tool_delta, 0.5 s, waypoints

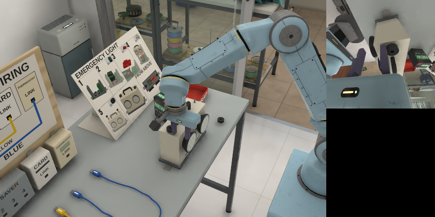R 8 761 802, -1 100 -1, -86 0 51, 36. Camera 928, -3 64 77, 100 4 0

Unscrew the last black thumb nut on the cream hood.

R477515500500500500500
